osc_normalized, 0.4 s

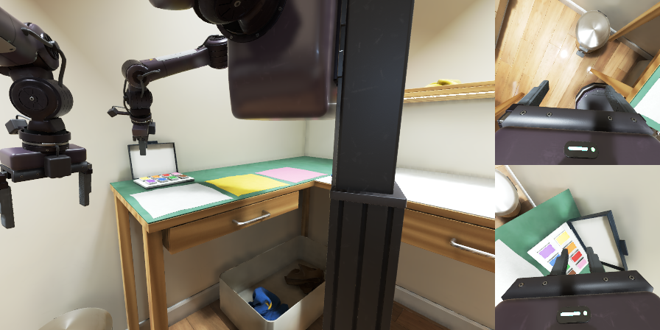R 646 -116 942, 40 -34 -85, 56 -64 52, 35. L 434 281 872, 18 0 -98, 0 -100 0, 110. Base. Camera -93 490 1031, 43 -89 -17, -90 -44 0

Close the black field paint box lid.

[0.192, -0.080, 0.070, -0.162, -0.124, 0.367, 0.36, 0.000, 0.000, 0.000, 0.000, 0.000, 0.000, -1.00, 0.000, 0.000, 0.000]
